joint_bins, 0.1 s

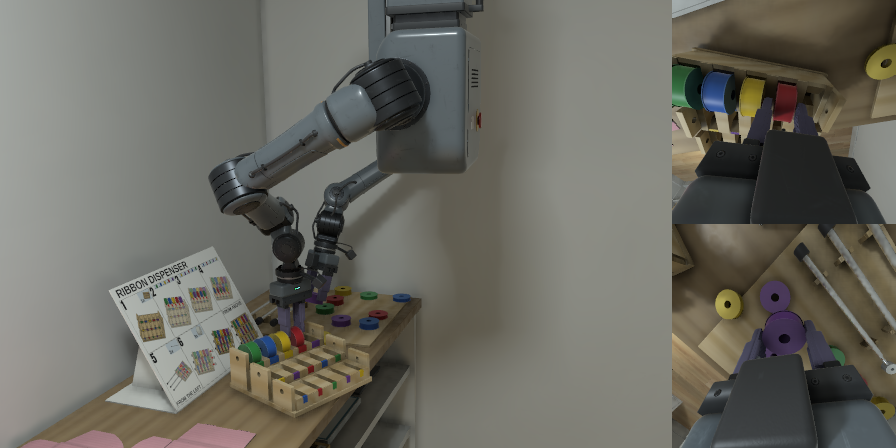R joints 23 63 -60 97 -44 -16 49, 385 -329 101, 17 26 -95, 81 -59 -2, 56. L joints 62 3 -106 82 -68 -25 140, 342 -33 108, 0 0 -100, -47 -88 0, 34. Torso joints 762. Base. Camera -230 1409 677, 29 -94 -20, -96 -29 -3

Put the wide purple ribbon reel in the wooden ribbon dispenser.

119 132 129 136 144 134 123 126 130 129 130 132 124 128 131 91 128 128 128 128
